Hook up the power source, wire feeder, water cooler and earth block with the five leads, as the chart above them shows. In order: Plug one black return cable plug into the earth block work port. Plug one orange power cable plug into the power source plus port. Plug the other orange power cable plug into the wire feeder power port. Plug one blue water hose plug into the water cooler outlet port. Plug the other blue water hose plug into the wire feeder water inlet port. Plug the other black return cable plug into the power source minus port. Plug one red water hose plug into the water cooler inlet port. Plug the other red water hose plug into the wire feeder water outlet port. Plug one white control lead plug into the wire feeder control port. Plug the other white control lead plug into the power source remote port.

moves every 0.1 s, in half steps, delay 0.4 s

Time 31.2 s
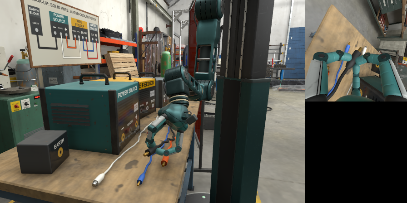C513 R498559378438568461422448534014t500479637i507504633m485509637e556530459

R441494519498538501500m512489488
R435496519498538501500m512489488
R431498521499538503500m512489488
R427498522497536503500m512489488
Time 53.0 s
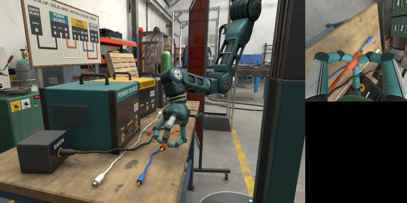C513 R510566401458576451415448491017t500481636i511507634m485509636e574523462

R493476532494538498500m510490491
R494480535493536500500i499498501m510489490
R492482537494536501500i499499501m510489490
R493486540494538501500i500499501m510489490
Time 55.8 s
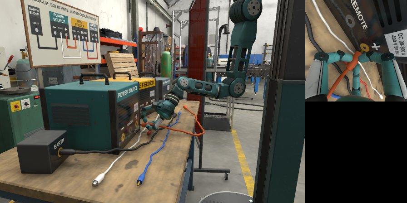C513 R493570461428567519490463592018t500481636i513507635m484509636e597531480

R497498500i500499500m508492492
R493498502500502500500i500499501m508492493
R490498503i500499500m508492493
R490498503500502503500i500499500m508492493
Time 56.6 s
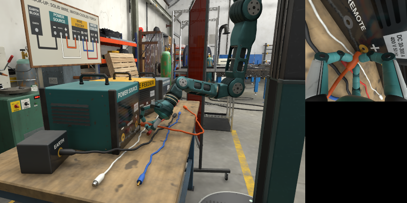C513 R492570461428567520491463592019t500481636i514508636m485509636e596530479

R492498501500500503500i500499500m507492493
R494498501503500510500i500499500m507492493
R496498502506500519500i499498500m508491493
R496498502507500528500t500508495i498497499m509490492
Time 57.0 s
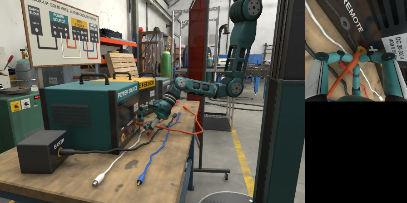C513 R490570462428566521492462592019t500481636i514508636m485509636e595530479

R496496502508500529500i492495493m511490491
R494496501508500523500i494497495m510490492
R494496501504500515500m509490492
R492496501501500508500i498499499m509490492
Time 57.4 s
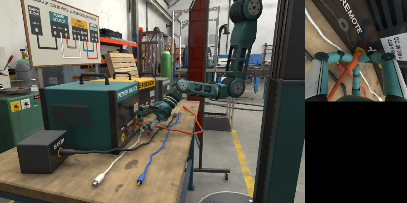C513 R489570462422559523496459591018t500481635i513508636m484509635e597530479

Rm509490492
R494496501m509490492
Ri499499500m509489492
Rm509489492
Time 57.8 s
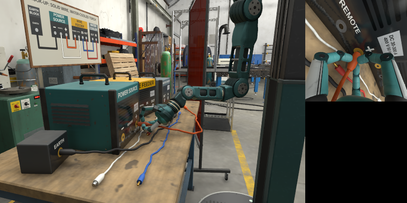C513 R488569462415546525502455589016t500481635i510506633m484509636e602531480

Rm509489492
R497498500t500504498i499500500m505494496
R499498502t500500499m501500500
R503500500500498503500t500499500i501501500m499500500
R506504499501498506500t500498500i502501500m498501500
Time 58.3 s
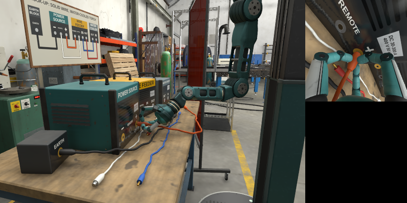C513 R488569462415546525502455589016t500481635i510506633m484509636e601531480

R510510497503498510500t500498500i503502500m498501500
R514512495503498512500t500497499i503502500m498501499
R514512495502498511500m498501499
R511510496503496510500t500499500
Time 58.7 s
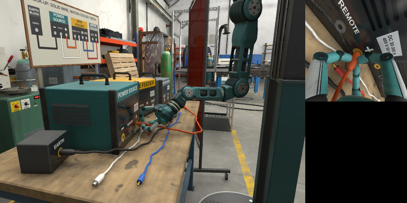C513 R488569462414544525502455589018t500480636i510506633m483510636e602531480

R507508498502498507500
hold
Rt500501500
hold
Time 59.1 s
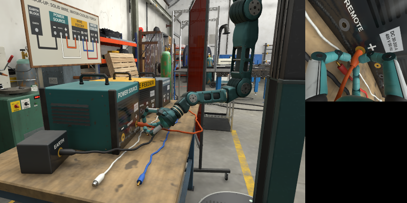C513 R491571461410536524505454588024t500477635i514508633m481511635e605531481

Rt500505501i502501502m503498501
Rt500505501
Ri502501502m503498501
Rt500504500m504498500
Rt500504500m504498500
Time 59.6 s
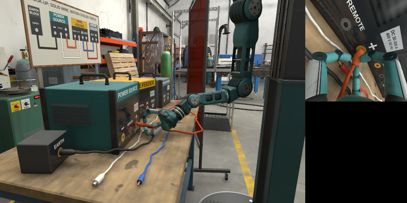C513 R491571461409534524505453588025t500478635i516509634m481511635e607531482

R500500500t500504500m504498500
Rt500499500m501500500
Rt500506495i489493493m510494492
Rt500514489i480488484m519489483
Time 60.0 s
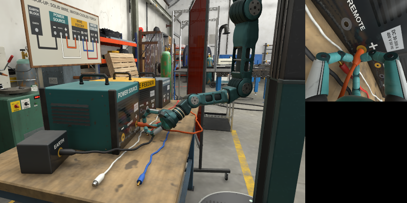C513 R491572461409534524505453588020t500483636i518510636m485509636e607531482

Rt500514489
Rt500513491
hold
hold
R496498499499500494500t500513490i479488483m519489483
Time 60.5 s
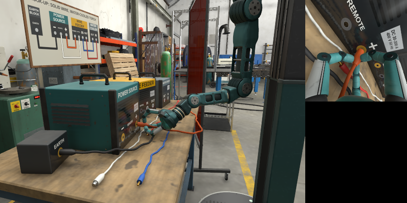C513 R491571461409534524506453588017t500486635i517510636m487508636e607531482

R492496501499502492500t500515488i477487481m521488480
R486496502498504493500t500517486i475486479m523487477
R480496503t500518485i474485477m524486475
R476496505i475485478
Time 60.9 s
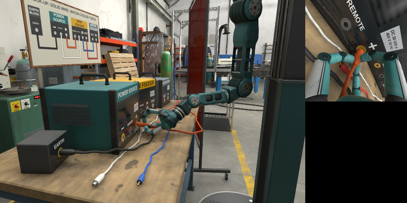C513 R491571461409534524505453588016t500486635i517510635m487508636e607531482

R472496507m524486476
R471498506
R474498505
hold
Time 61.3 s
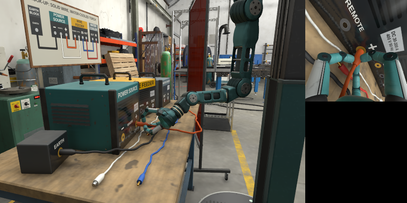C513 R490571461411538525505454589016t500486635i517510634m487508635e605531481

hold
R485498504
R494500501
R496500502
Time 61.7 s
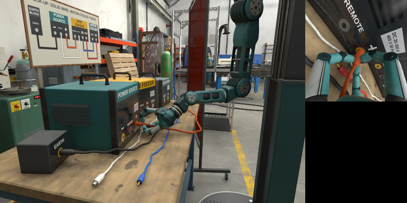C513 R489571461411538525505454589016t500486635i517510634m487508635e603531481

R496500502500500500500
hold
hold
R499500502
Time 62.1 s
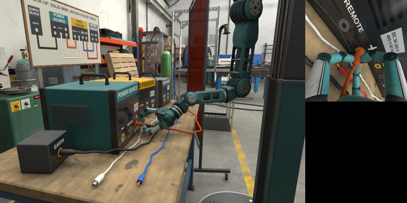C513 R489571461411538525505454588016t500486635i517510634m487508635e604531481

R502498501
hold
R498498503t500513490i481489486m518489484
R496498502t500505497i493496496m507496495
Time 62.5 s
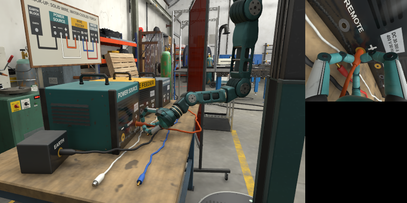C513 R489571461411537525505453588016t500486635i517510635m487508635e604531481

Rt500499500i500500501m500500501
Rt500498500i501500500m499501500
Rt500498500i502501500m498501500
Rt500498500i503501500m498501500
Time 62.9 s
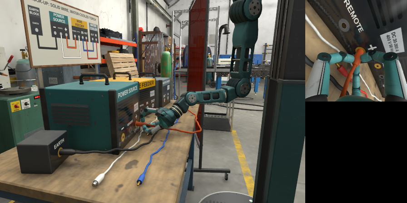C513 R489571461411538525505453588016t500486635i517510635m487508636e605531481

Rt500493500i505503500m494503500
Rt500489501i506504501m491505500
R500500500i504502501
Rt500496501i501501501m496502501
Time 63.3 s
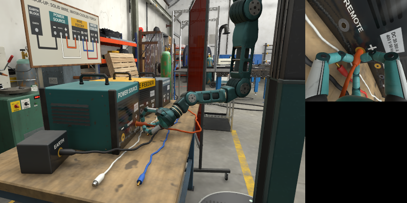C513 R489571461411538525505454588020t500483635i518510635m485509636e604531481

hold
hold
R506492499
R512482497
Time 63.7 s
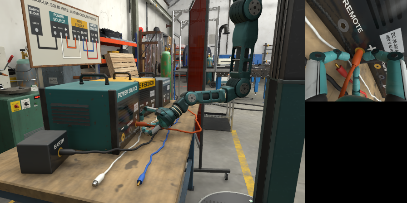C513 R489571462411538525505454588036t500474636i523513636m478513636e604531481

R522472497
R532462501500502497500
R539458514499506492500
R544460528498508489500
R546470549496514482500
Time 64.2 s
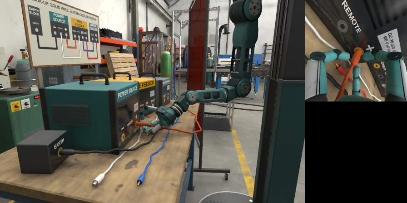C513 R490569461411538525505454588037t500474637i523513636m477513637e605531481

R545480566495518476500
R542486577495520474500
R543490582494522471500
R545492584493522472500
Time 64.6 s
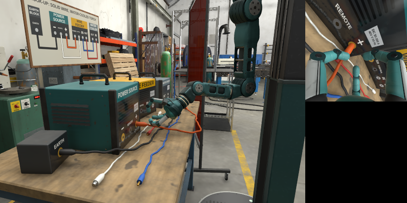C513 R499560464414543527505454589037t500474637i523513636m477513637e612531483

R545492586494522475500
R547494588494524478500
R546496589496524482500
R547498590496524485500
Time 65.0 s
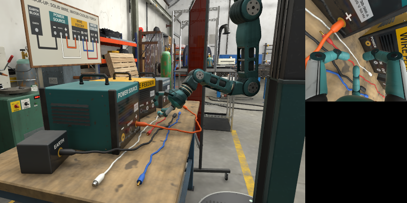C513 R509557480428560536509457590037t500474637i523513636m477513637e616530482

R549500592498524486500
R549500594498526489500
R549500594498526489500
R549502594498524489500
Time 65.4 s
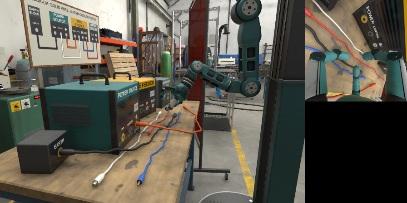C513 R520556499445572543517459590037t500474637i523513636m477513637e616530479

R548504593497524490500
R549510592496524495500
R549518592497524498500
R549526592498524503500
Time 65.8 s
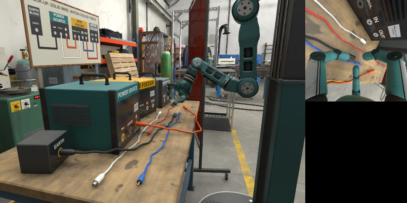C513 R532556519460577549529460587037t500474637i523513636m477513637e613530477

R548530589498524506500
R549534589498524509500
R546536585500522510500
R541532576500520510500
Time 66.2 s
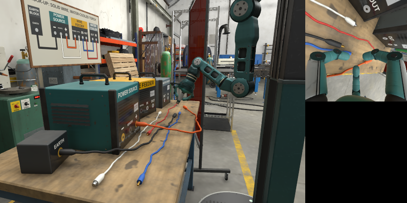C513 R543558539472580553542461582037t500474637i523513636m477513637e608531478

R535526564501516508500
R525518544501512506500
R515510526500508503500
R508504513
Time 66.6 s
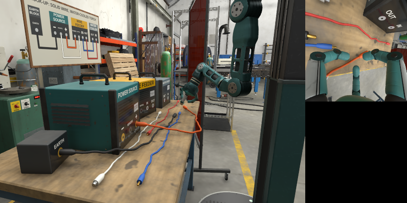C513 R554565558476580555558466574037t500474637i523513636m477513637e605531482

hold
hold
R500500500
hold
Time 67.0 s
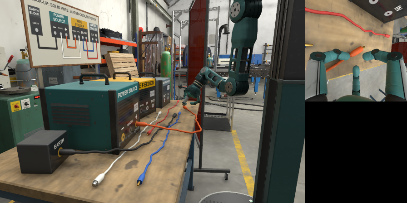C513 R560570568478579557566469568037t500474637i523513636m477513637e604531485

hold
R496508509
R492516521
R487526530
R486536532
R491538526500502500500
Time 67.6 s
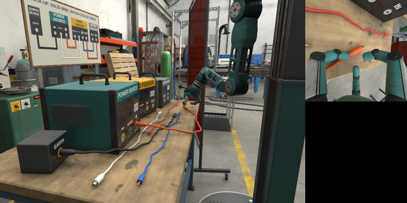C513 R560570569478579557566469568037t500474637i523513636m477513637e604531486

R495534514
R498524506
R499514502
R501512498500500500500t500504500i498499500m503498500
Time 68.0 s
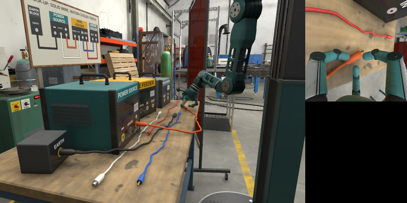C513 R557577576478579557567469568037t500474637i523513636m477513637e602530491

Rt500506500i496498500m504497500
Rt500506500
R500512500i496498500m504498500
Rt500503500i496498500m504498500
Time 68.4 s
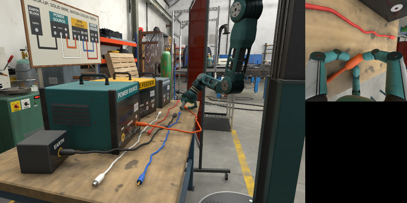C513 R557580577478578558567469567036t500474636i523513636m477513637e601530493

Rt500500501i496498500m500500501
Rt500497500i496498500m499501500
Rt500501499i496498498m503498498
Rt500502498m504497497
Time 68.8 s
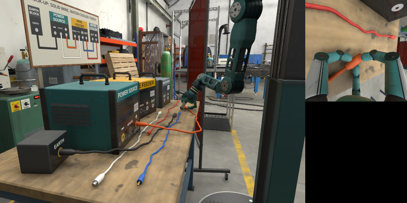C513 R557580577478579558567469568026t500480636i519511636m481511636e601530493

R501504498i496498498
R500496497t500502499
R500480497i496498498
R501464498t500503499m505497498
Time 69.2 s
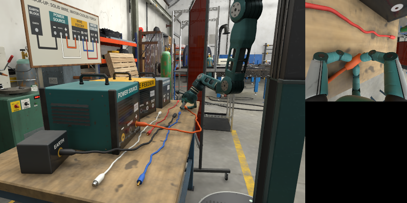C513 R557580577478578558567469567024t500480636i517510636m482510636e601530493

R500456500t500504499i497498499m506497498
R500458500t500505498i497498499m507496497
R500468500t500506497i496498499m508495495
R499480502i496498499m509495494
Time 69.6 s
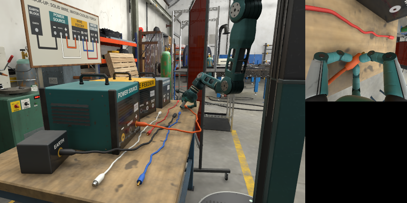C513 R557577577478579558567469568021t500480635i515508634m483510635e602530492

R499490502t500506496m509494493
Rt500507496i496498499m510493493
Rm511493492
Rt500508495i496498498m512492491
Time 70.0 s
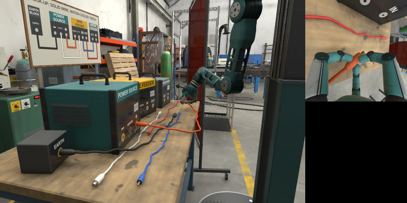C513 R557570577478579558567469567019t500481636i513507634m483510636e601530493

R498500499m512492490
R493496492500496500500
R486490482500490500500i497498500m512492490
R474482468502484501500m512491490
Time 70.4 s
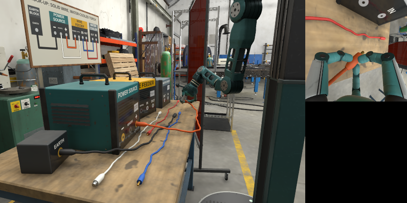C513 R557569577478579558567469567018t500482636i512507634m483510637e601530493

R462476454503476502500i498499501m512491490
R453470440503470502500m512491490
R444464431503466502500m512491489
R438466429503466502500m512490489
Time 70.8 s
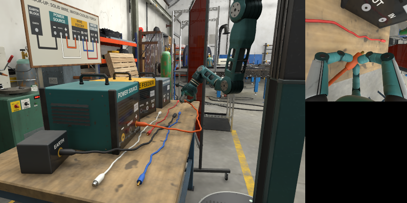C513 R555567574475578557564469571017t500482636i511506633m483510637e601530493

R438472429503466502500m512490489
R436480425503466502500m512490489
R436488422502468504500t500508494i499500501m512490489
R434494421502470504500m512490489
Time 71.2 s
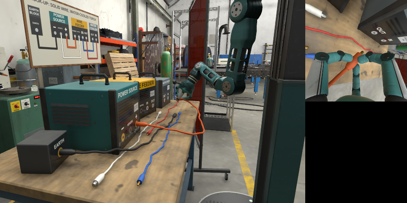C513 R543560560461576552546467582017t500482636i511506633m483510637e602530489

R432498421504472505500m512490488
R432500421501474506500m512489488
R433502420501474506500i500500502m512489489
R433502420501476506500m511489488
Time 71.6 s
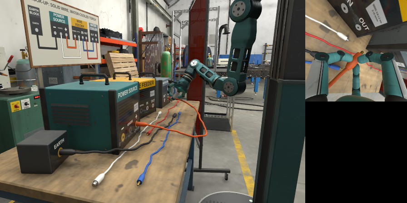C513 R529556544448574543526466590017t500482636i511506634m483510637e601531486

R433502420501478506500t500509494m512489488
R432504421501480506500m512489488
R432506421501484506500t500508494m511489488
R436512429502486504500m512489488
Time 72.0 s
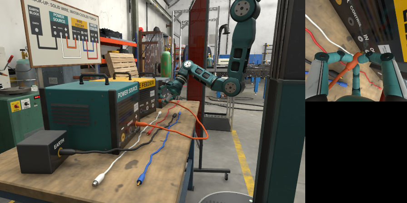C513 R515556528439572535511464593017t500482636i511506634m483510637e600531485

R443518442502488504500m512489488
R454528458500492503500m512489488
R464538475499496502500i500500501m512489488
R474540491499498502500m512489488
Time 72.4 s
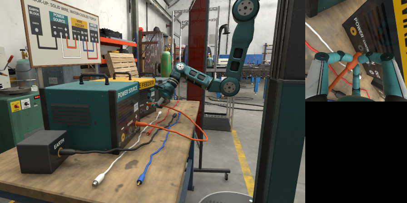C513 R498558508432568526498463593017t500482636i511507634m483510637e596530485

R484538498m512489488
R490528500m512489488
R494516501m511489488
R499508502t500507496i500500501m510491490
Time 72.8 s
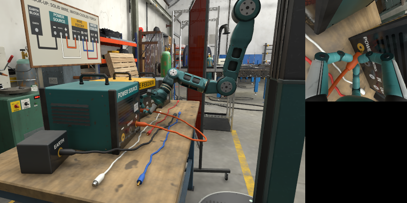C513 R488565500430567523494462592017t500482635i512507635m483510636e591530485

R500504500t500506497i501501501m508492492
Rm508492493
Rm509492492
Rm509492491
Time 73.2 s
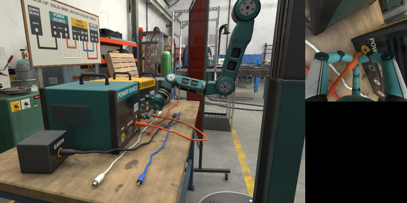C513 R486570500429567522494462592018t500482635i512507635m484509636e589529486

Rm509492491
Ri499500500m509492491
R496498502500504503500m509492492
R495496504500508503500m509492492
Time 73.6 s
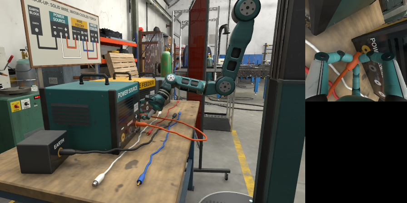C513 R486570500429567522494462592019t500482636i513508636m484509636e589529486

R495498504500510503500m509492492
R492498504500508503500m509492492
R492498504m509492492
R489498504500502500500m509492492
